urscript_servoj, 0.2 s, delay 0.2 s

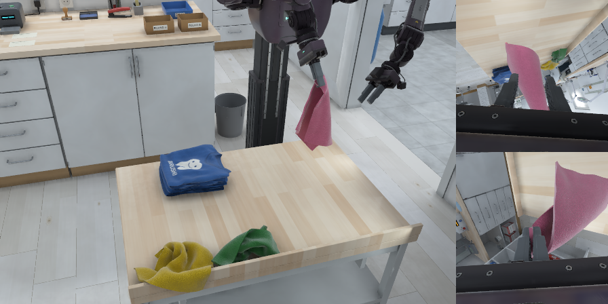R joints 115 37 -104 128 -71 -21 89, 483 -73 1152, 61 12 -79, -79 2 -61, 3. L joints 88 83 -116 125 -20 12 32, 426 151 1036, 32 -75 -58, 92 10 38, 40. Torso joints 832. Base. Camera 1561 -694 1713, -79 24 -56, 28 96 2
servoj([2.0094, 0.6472, -1.8111, 2.2401, -1.2477, -0.3688, 1.5502]) # right
rq_move(248) # right
servoj([1.5313, 1.4570, -2.0163, 2.1791, -0.3416, 0.2180, 0.5607]) # left
rq_move(162) # left
set_torso([0.832])
set_base([0.000, 0.000, 0.0000])

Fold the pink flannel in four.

servoj([2.0615, 0.5992, -1.8427, 2.2415, -1.2707, -0.3521, 1.5977]) # right
rq_move(255) # right
servoj([1.5031, 1.4624, -2.0350, 2.1688, -0.2943, 0.2477, 0.5400]) # left
set_base([0.000, 0.000, 0.0004])
